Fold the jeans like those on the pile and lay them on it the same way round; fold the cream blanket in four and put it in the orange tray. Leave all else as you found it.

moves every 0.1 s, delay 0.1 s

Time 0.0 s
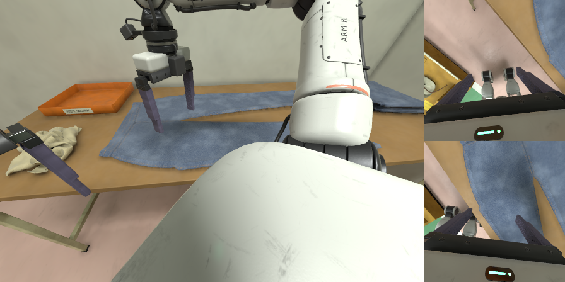C542 R479561338500600500552500586128e554492338 L439561265500600500552500586128e412505196 E441543

hold
B500500498
B500500493
B500500486
B500500479
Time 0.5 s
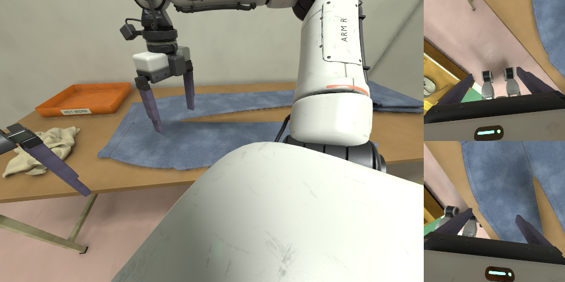C542 R479561338500600500552500586128e554492338 L439561265500600500552500586128e412505196 E441543

B500500473
R501500500 B500500467
B500500460
L501500501 B500500454
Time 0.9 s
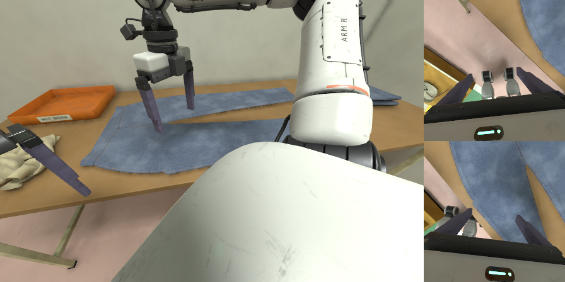C542 R479561338500600500552500586128e555493338 L439561265500600500552500586128e412505196 E441543

B500500448
B500500443
B500500438
R501500501 B500500433
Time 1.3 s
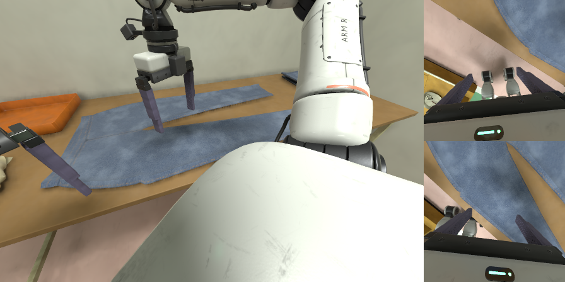C542 R479561338500600500552500586128e555493338 L440561265500600500552500586128e412505196 E441543

B500500429
B500500426
B500500423
B500500421
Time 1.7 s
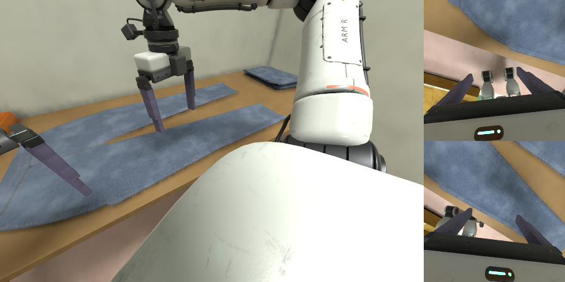C542 R480561339500600500552500586128e552493339 L440561265500600500552500586128e413505193 E441543

B500500419
B500500417
B500500416
B500500416
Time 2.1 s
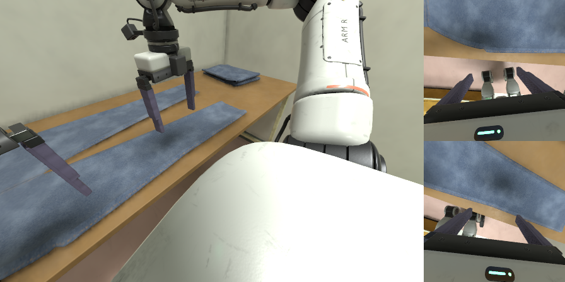C542 R480561339500600500552500586128e555493338 L440561265500600500552500586128e412505196 E441543

B500500416
B500500417
B500500419
B500500421
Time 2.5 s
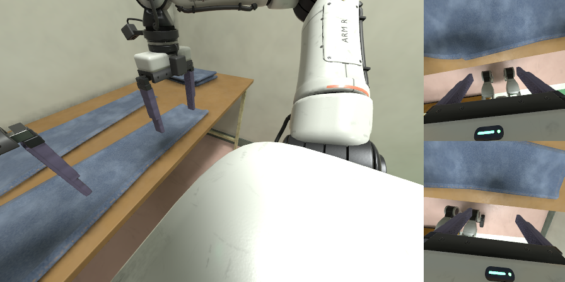C542 R480561339500600500552500586128e555493338 L440561265500600500552500586128e412505196 E441543

B500500423
B500500426
B500500430
B500500434
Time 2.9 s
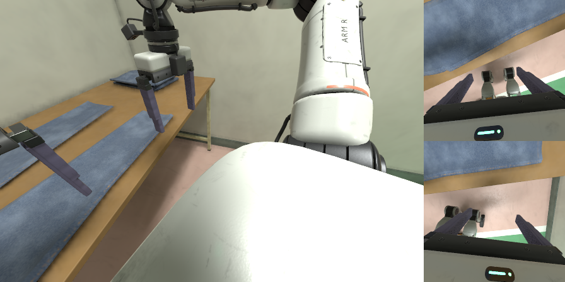C542 R480561339500600500552500586128e555493338 L440561265500600500552500586128e412505196 E441543

B500500439
B500500444
B500500449
B500500454
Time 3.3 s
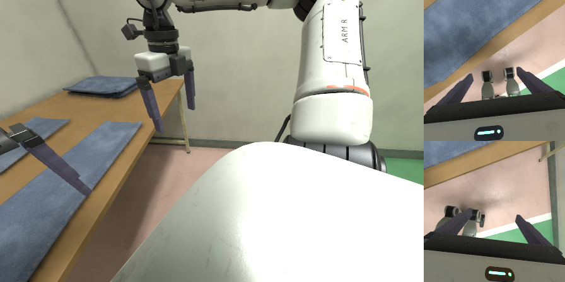C542 R480561339500600500552500586128e555493338 L440561265500600500552500586128e412505196 E441543

R499500499 B500500460
B500500467
B500500474
B500500480
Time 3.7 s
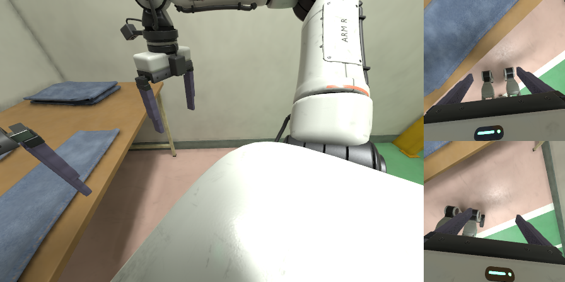C542 R479561338500600500552500586128e555493338 L440561265500600500552500586128e412505196 E441543

B500500487
R499500500 L499500499 B500500494
hold
hold
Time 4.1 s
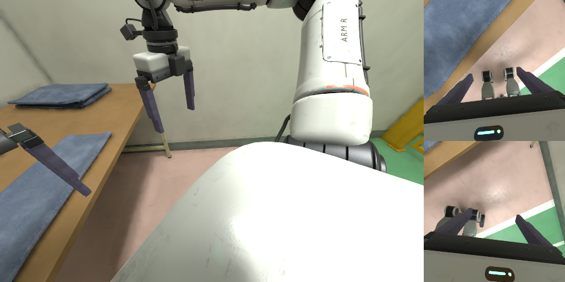C542 R479561338500600500552500586128e554493338 L439561265500600500552500586128e412505196 E441543

hold
hold
E511499
E535496
E567491
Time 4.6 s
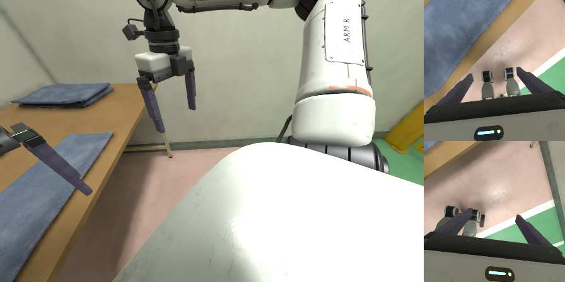C542 R484561339500600500556500583128e559493335 L441561268500600500556500583128e411506200 E444542

E599487
E624484
E637482
E637482
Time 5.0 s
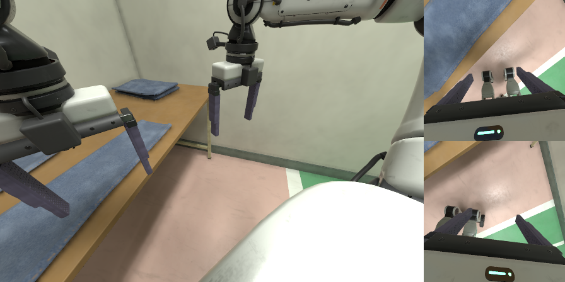C539 R538562336500600500588500548128e603494297 L467562293500600500588500548128e409507247 E471539

E623484
E596488
E561493
hold
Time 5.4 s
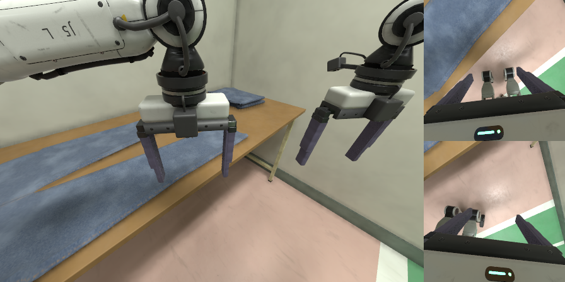C535 R583564309500600500600500504128e624495246 L500564302500600500600500504128e428508287 E498535

hold
hold
hold
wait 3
B507500497
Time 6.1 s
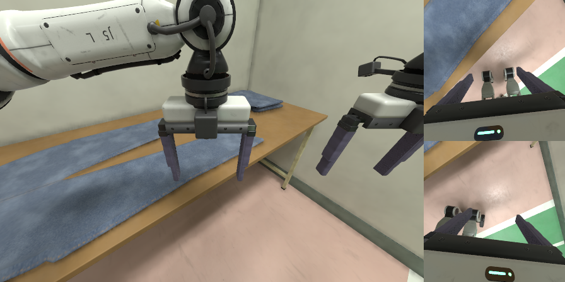C535 R587564306500600500600500500128e625495241 L503564302500600500600500500128e430508290 E500535

B521500491
B537500485
B548499481
B552499479
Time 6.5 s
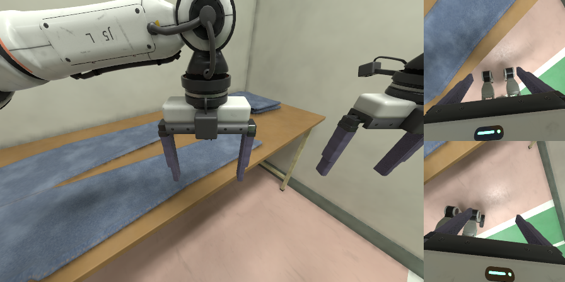C535 R587564306500600500600500500128e625496243 L503564302500600500600500500128e431508294 E500535

B549499480
B540499483
B525499489
B509500497
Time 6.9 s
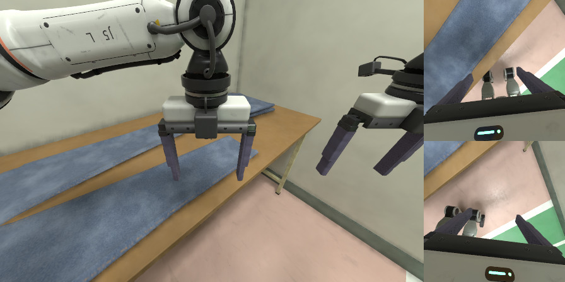C535 R587564306500600500600500500128e625495241 L503564302500600500600500500128e430508291 E500535

B501500508
B502500520
B507500532
R499501502 B511501543
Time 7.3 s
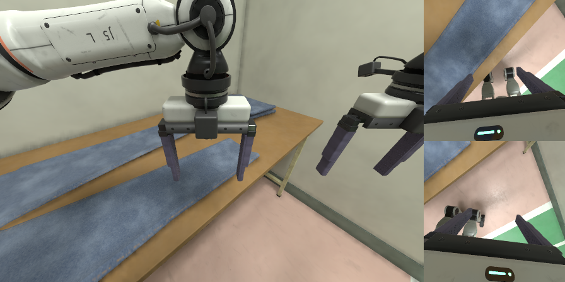C535 R587564306500600500600500500128e624496244 L503564302500600500600500500128e429509290 E500535

L499500500 B513501553
L498500500 B515501561
B517501568
B518501573
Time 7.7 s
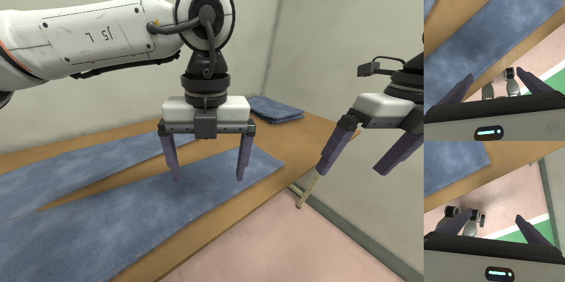C535 R586564306500600500600500500128e623495246 L503564302500600500600500500128e427509289 E500535

R499500501 B518501576
B518501577
B518501576
B518501573
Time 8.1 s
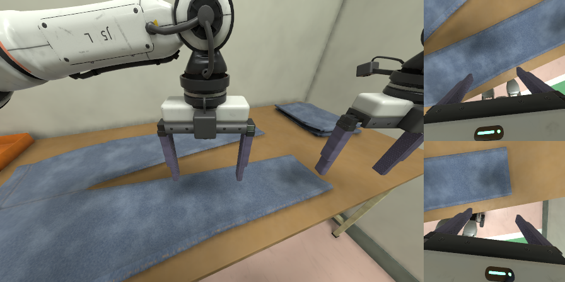C535 R586564306500600500600500500128e623495246 L503564302500600500600500500128e427509289 E500535

B516501568
B514501561
B512501552
R501500499 B510501542
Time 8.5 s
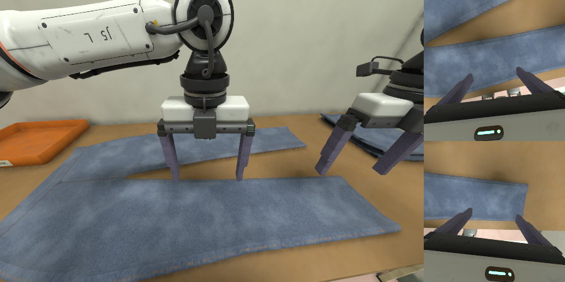C535 R586564306500600500600500500128e624495244 L503564302500600500600500500128e428509289 E500535

L501500500 B508500532
B505500520
hold
R501500499
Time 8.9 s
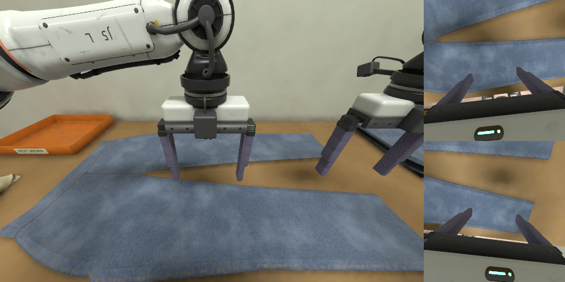C535 R587564306500600500600500500128e624495241 L503564302500600500600500500128e430509290 E500535

hold
L501500500
hold
hold
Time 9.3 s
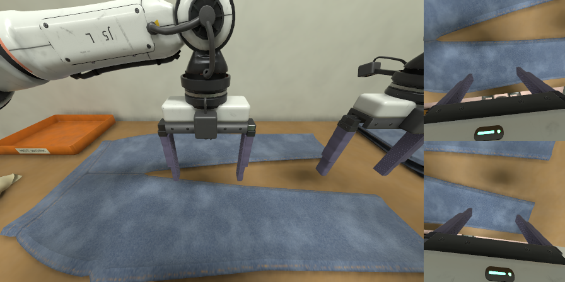C535 R587564306500600500600500500128e625495241 L503564302500600500600500500128e430509290 E500535

R510501503501502499500
R522501507503505499500
R534502511505508498500
R541502514506510497500
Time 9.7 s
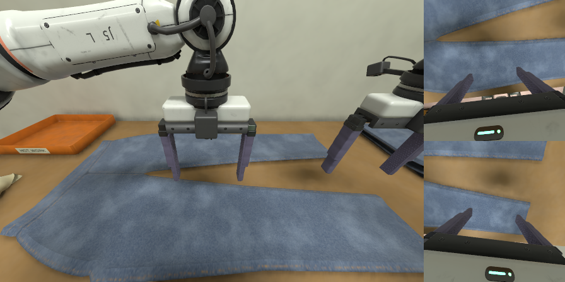C535 R595565309502600504600499493128e628498239 L503564302500600500600500500128e430509290 E500535

R544502515506510497500
R545502515506510497500
R545502515506511497500
R545502515506511496500
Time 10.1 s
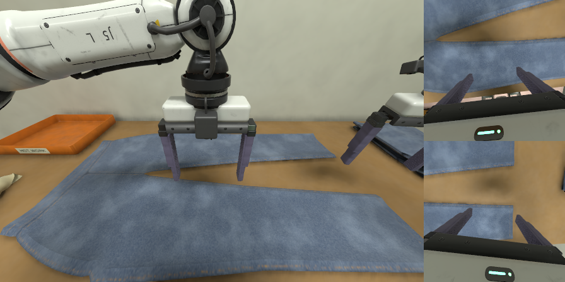C535 R615565315507599512597496477128e632504235 L503564302500600500600500500128e430509290 E500535

R545502515506510496500
R545502515506510496500
R545502515506510497500
R545502515506510497500
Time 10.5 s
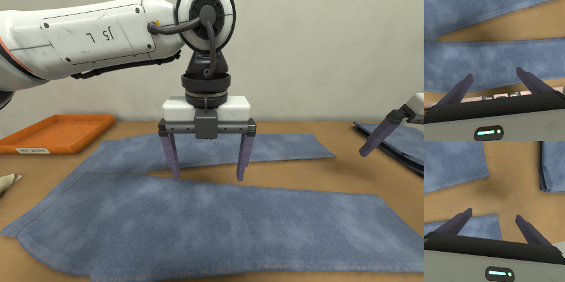C535 R635566322513597519592495462128e634507234 L503564302500600500600500500128e430509290 E500535

R545502514506511496500
R545502514506511496500
R545502515507511496500
R545501515507510497500
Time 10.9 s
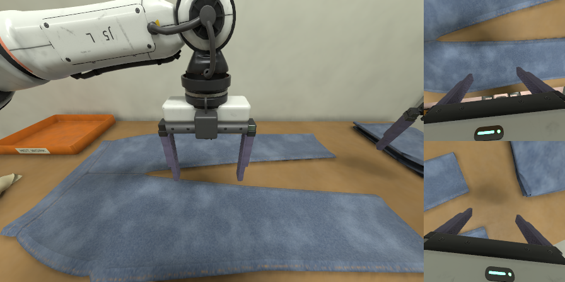C535 R652567327520595524586495449128e634508236 L503564302500600500600500500128e430509290 E500535

R545501514506510497500
R545501515506510496500
R544501515507510496500
R544501514507510496500
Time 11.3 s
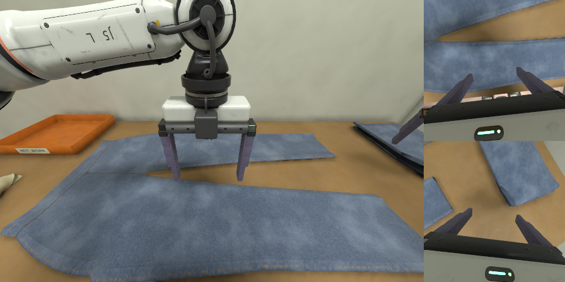C535 R674568334529591529575497434128e633510242 L503564302500600500600500500128e430509290 E500535

R541501514506510497500
R536501513505509497500
R528500510504507497500
R520500508504504498500
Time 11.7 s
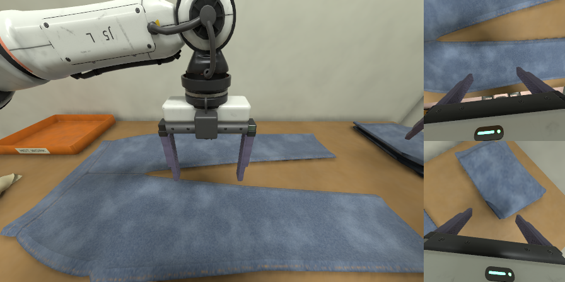C535 R690569339537588531566499425128e631512251 L503564302500600500600500500128e430508290 E500535

R510500504
R503500502501501499500
hold
hold
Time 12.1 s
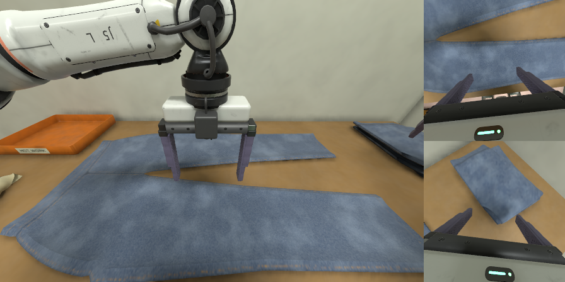C535 R693569340539586532564500423128e631513252 L503564302500600500600500500128e430509290 E500535

hold
R500499500501500501500
R499499501502500502500
R498498503504501503500
R498496504507502504500
